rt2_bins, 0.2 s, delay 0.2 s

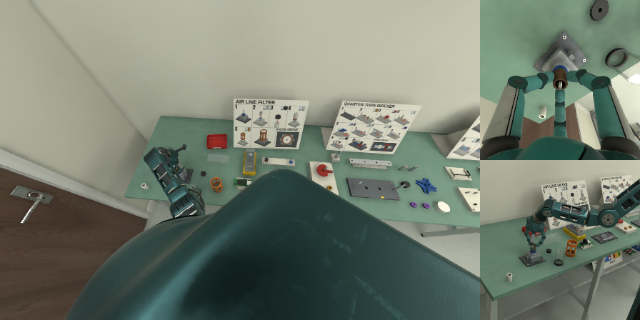R 578 -169 946, 0 0 -100, -72 69 0, 27, tips 0 -20 153, 18 11 153, -20 12 152. Base. Camera 69 -54 1718, 29 -40 -87, -81 -59 0

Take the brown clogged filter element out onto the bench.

0 128 128 128 128 128 128 242 128 128 127 128 128 128 129 127 128 128 128 128
